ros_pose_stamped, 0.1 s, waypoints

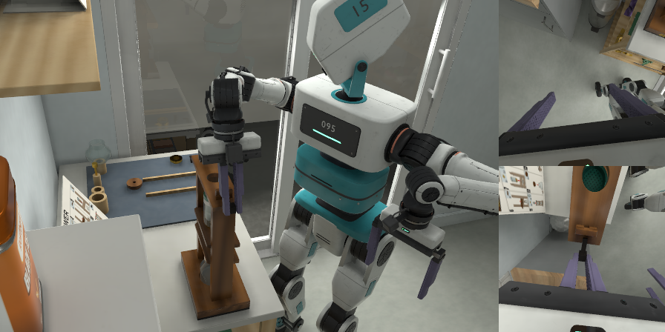R 569 60 402, 11 23 -97, -90 44 0, 17. L 329 369 267, 0 0 -100, 0 -100 0, 128. Base. Camera 1129 646 1042, -60 -58 -54, -72 69 5
right_pose: {position: {x: 0.5692, y: 0.0600, z: 0.4022}, orientation: {x: -0.526, y: 0.841, z: 0.068, w: 0.109}}
right_gripper: {position: 0.0168}
left_pose: {position: {x: 0.3291, y: 0.3692, z: 0.2670}, orientation: {x: -1.000, y: 0.000, z: 0.000, w: 0.000}}
left_gripper: {position: 0.1280}
base: {forward: 0.0000, left: 0.0000, turn_left: 0.000}

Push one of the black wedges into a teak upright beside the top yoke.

right_pose: {position: {x: 0.5671, y: 0.0541, z: 0.4042}, orientation: {x: -0.525, y: 0.841, z: 0.068, w: 0.109}}
right_gripper: {position: 0.0001}
left_pose: {position: {x: 0.3292, y: 0.3693, z: 0.2669}, orientation: {x: -1.000, y: 0.000, z: 0.000, w: 0.000}}
base: {forward: 0.0000, left: 0.0000, turn_left: 0.001}
